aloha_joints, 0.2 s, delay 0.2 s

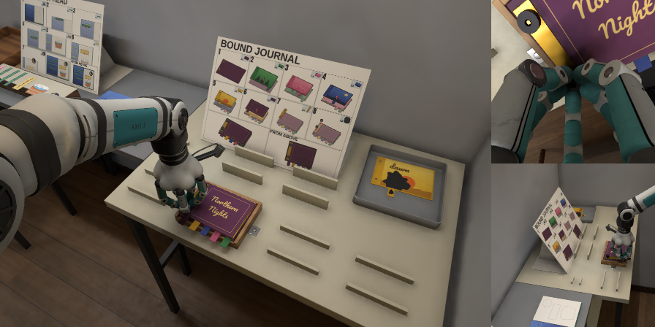R joints -38 37 87 0 56 -167, 531 375 60, 0 0 -100, -90 -43 0, 13, tips 0 -14 146, 13 -5 146, 9 12 146, -9 12 146, -14 -4 146. Torso joints 579. Base. Camera 346 -121 703, 41 56 -72, 78 -62 -3
[-0.671, 0.640, 1.521, 0.000, 0.978, -2.912, 0.08, 0.000, -0.014, 0.146, 0.013, -0.005, 0.146, 0.009, 0.012, 0.146, -0.009, 0.012, 0.146, -0.014, -0.004, 0.146, 0.579, 0.000, 0.000, 0.000]

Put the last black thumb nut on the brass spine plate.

[-0.671, 0.652, 1.526, 0.000, 0.961, -2.912, 0.00, 0.000, -0.009, 0.144, 0.005, -0.003, 0.142, 0.003, 0.006, 0.142, -0.006, 0.005, 0.142, -0.007, -0.001, 0.142, 0.579, 0.000, 0.000, 0.000]
